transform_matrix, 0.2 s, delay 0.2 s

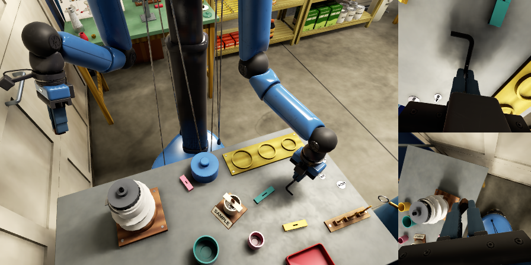R 404 -297 1134, 42 -10 -90, -60 -78 -19, 15. L 375 435 839, 1 0 -100, -75 -66 -1, 6. Base. Camera 779 124 1620, -60 -6 -80, -6 100 -3
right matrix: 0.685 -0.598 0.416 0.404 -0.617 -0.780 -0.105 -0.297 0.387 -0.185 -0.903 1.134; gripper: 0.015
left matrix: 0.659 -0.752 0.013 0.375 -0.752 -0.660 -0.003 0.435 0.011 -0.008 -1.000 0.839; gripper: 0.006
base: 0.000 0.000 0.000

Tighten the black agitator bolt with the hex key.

right matrix: 0.685 -0.598 0.416 0.403 -0.617 -0.780 -0.104 -0.297 0.387 -0.186 -0.903 1.134; gripper: 0.010
left matrix: 0.819 -0.560 0.126 0.393 -0.556 -0.828 -0.072 0.373 0.145 -0.011 -0.989 0.912; gripper: 0.000
